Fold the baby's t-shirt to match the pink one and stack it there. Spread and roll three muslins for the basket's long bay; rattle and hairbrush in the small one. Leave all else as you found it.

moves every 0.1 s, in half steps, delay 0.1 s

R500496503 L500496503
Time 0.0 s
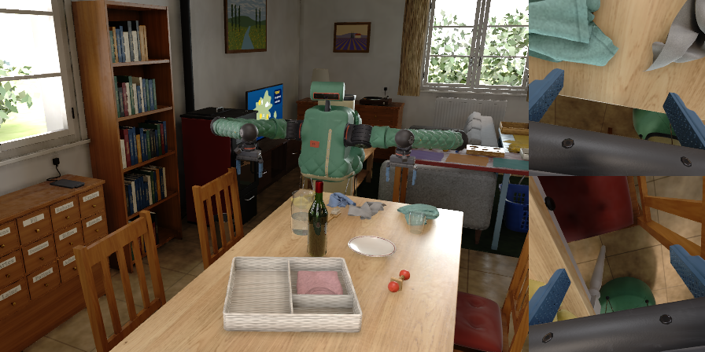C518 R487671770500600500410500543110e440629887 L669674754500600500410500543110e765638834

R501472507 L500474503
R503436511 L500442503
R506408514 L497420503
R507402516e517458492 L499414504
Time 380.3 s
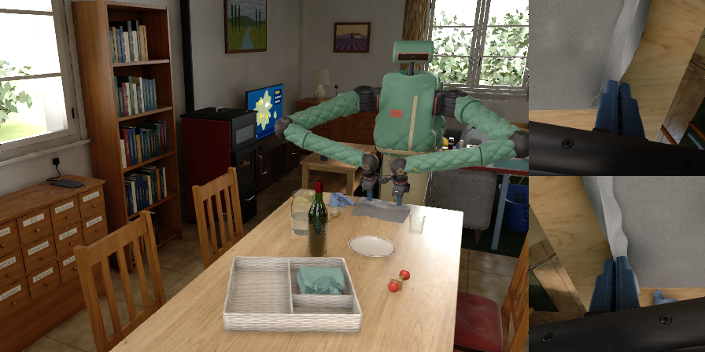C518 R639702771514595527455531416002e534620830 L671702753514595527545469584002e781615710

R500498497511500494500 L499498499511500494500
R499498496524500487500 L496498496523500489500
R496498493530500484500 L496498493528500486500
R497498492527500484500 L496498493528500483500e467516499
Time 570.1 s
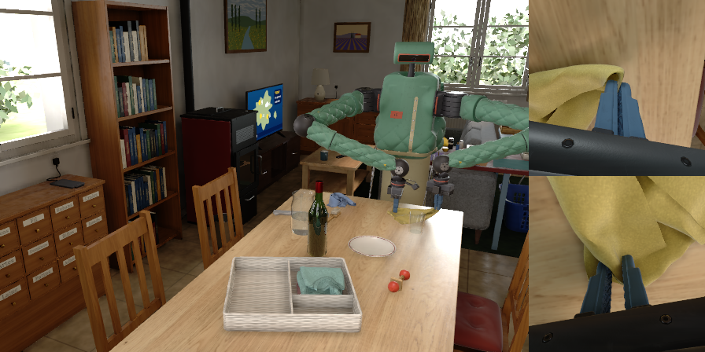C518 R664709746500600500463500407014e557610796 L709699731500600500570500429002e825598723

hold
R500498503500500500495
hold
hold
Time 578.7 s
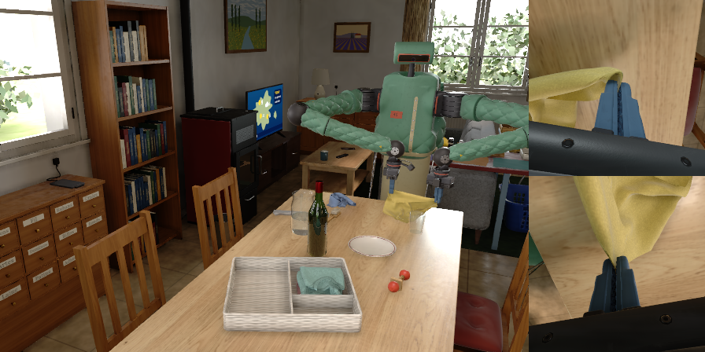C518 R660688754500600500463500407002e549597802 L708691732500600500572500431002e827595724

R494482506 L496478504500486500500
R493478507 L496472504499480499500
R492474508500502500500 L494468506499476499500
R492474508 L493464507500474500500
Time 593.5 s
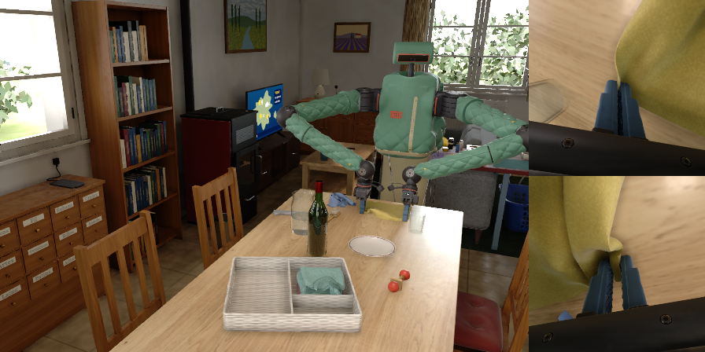C518 R624710746500600500458500409010e536604820 L667709716480588457538547580002e788608710

R501498501497500500490
hold
R500498503500500500500
hold
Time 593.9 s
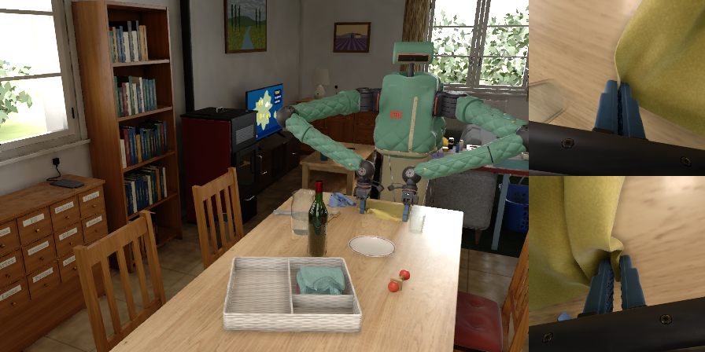C518 R624710746500600499458500409009e536604820 L667709716480588457538547580002e788608710

R501494501
R501486501
R500484503
hold
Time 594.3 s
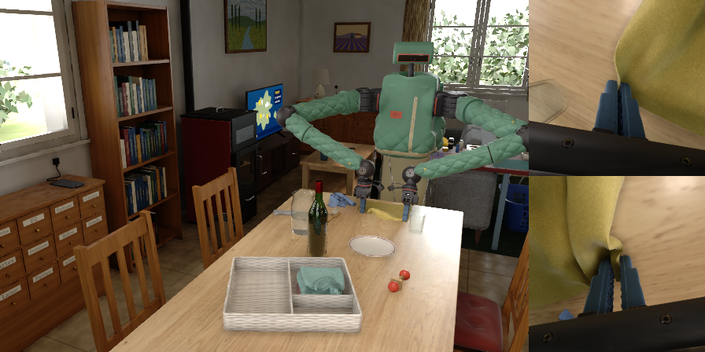C518 R624709746500600500458500409009e536603820 L667709716480588457538547580002e788608710

hold
hold
hold
R496488499489500506500 L503486506
R492478497477500511500 L506476511
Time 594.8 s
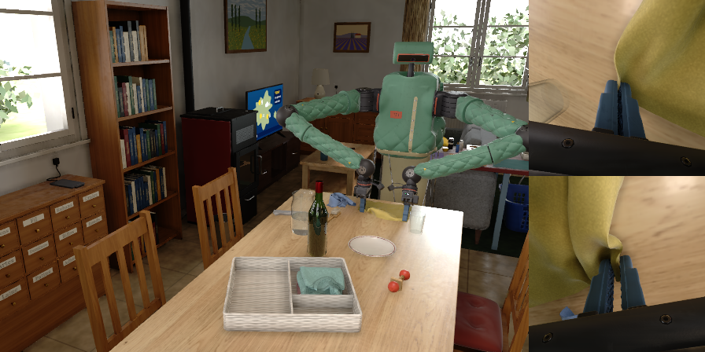C518 R624709746500600500458500409009e536603821 L667709716480588457538547580002e788608710

R490472499470500513500 L506472514
R490472499470500513500 L504474513
R489472497472500514500e494492508 L506472511
R489472494472500514500e496494507 L506472511
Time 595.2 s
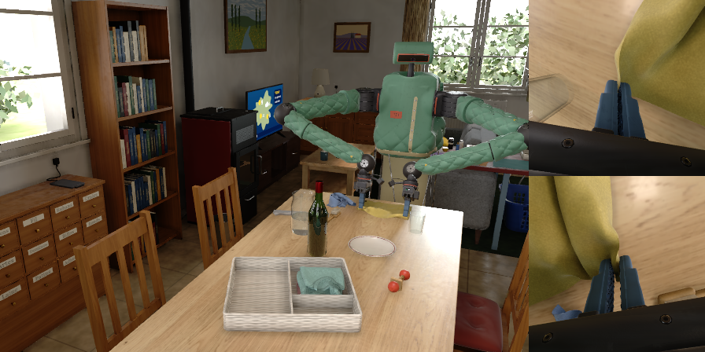C518 R622703745490597479459476412008e533601824 L668703718480588457538547580002e790605710

R487472490475500511500e497494506 L504474507
R487476487480500508500e499500504 L501476504
R486474483483500508500e497498503 L500474503
R486476486484500507500 L499474501
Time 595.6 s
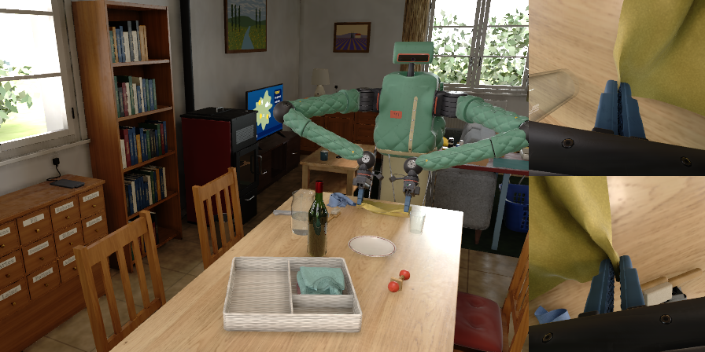C518 R619698742483591463462459417008e532599827 L668698719480588457538547580002e791603710

R490484493490500504500 L501484501e496492499
R497490497
hold
hold
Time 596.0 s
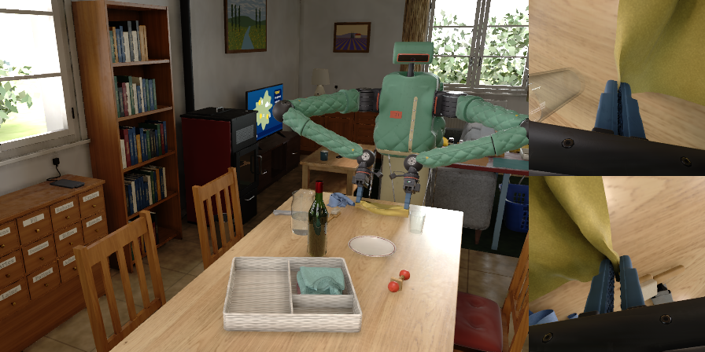C518 R617695740480588457463453420008e531597828 L668695719480588457538547580002e792600710

hold
hold
hold
R501496501
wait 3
R497504494 L497504494
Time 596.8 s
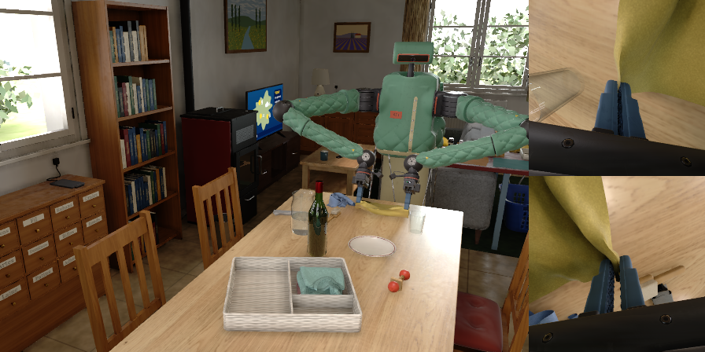C518 R617695740480588457463453420008e531598828 L668696719480588457538547580002e792601710

R490510487 L494510486
R487512484 L492512483
R489512486 L493512484
R493516490 L496516490
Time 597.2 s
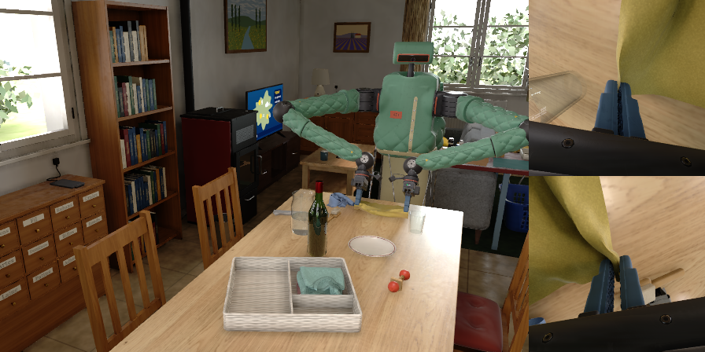C518 R616697738480588457463453420008e532599827 L667698717480588457538547580002e791602710

R497520494 L497520494
R499522499 L499522496
R497524497 L499524496
R499528499 L500530497e487516499
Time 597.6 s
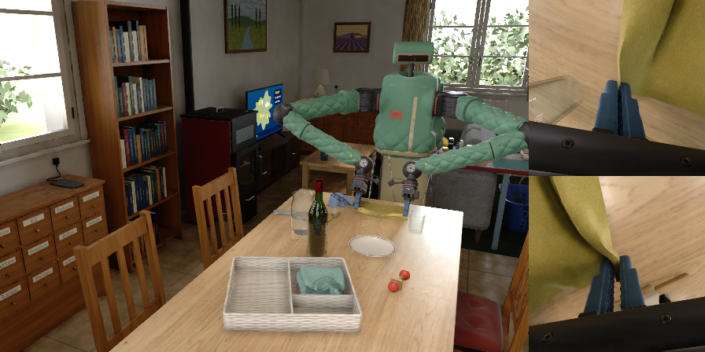C518 R614703736480588457463453420008e532601827 L666703714480588457538547580002e790604710

R500530500 L500532500
R501520501 L501520501
L500506503
hold
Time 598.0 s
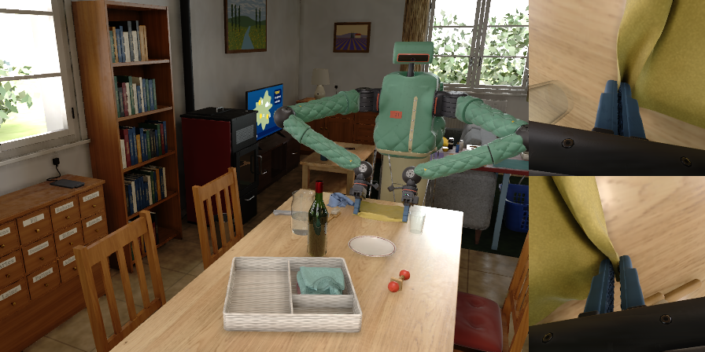C518 R614708735480588457463453420008e533605826 L666709714480588457538547580002e788607710

hold
hold
R499496499500500500510 L500496497500500500510
R499494496500500500512 L499494496500500500514
R499494496 L497492494
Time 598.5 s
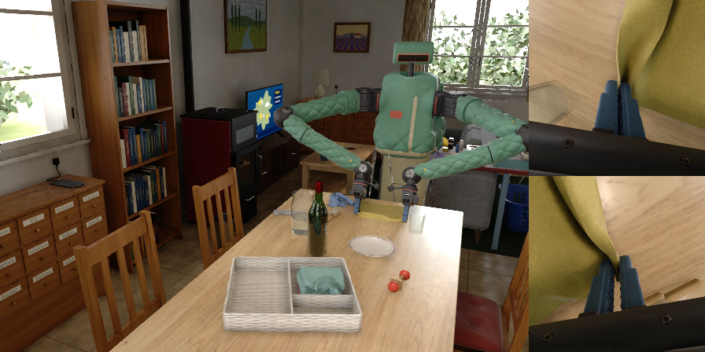C518 R614708735480588457463453420008e533605826 L666708714480588457538547580002e788607710

R499492496500500500516 L497492494500500500512
R497492494 L497492494
R497490494500500500504 L497490494500500500505
R497490494 L496490493
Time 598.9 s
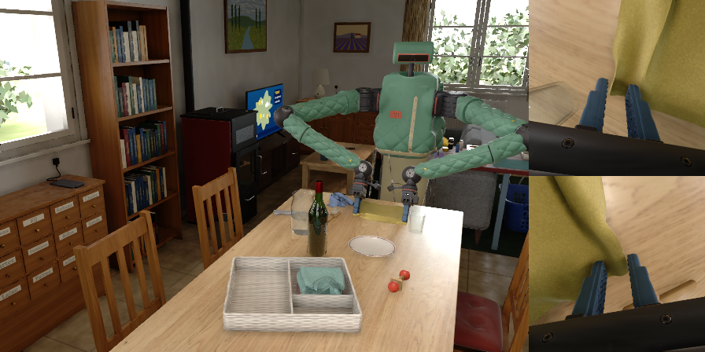C518 R613707734480588457463453420024e533604826 L665707712480588457538547580021e788607710

R497488494500500500504 L496488493503500500506
R497478494510500496500e507476484 L496476493510500496500
R499466496520500492500e507466484 L493466496520498492500
R507470501525498489500e507470484 L492470508525496489500
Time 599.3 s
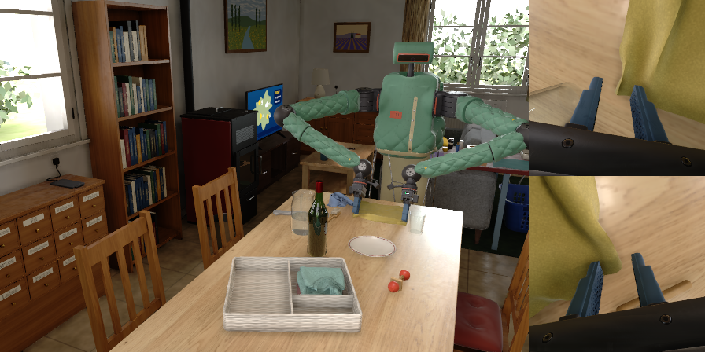C518 R613705732481590460462456419032e533601825 L664705710481590460538544581032e788604710

R513484510528496489503e510482482 L493482524528496489503
R517492514530494487500e513488476 L497494531530494487500
R518488513530492487500 L494488531530492487500e469498494
R517492514530492487500 L494490531530492487500e469500494
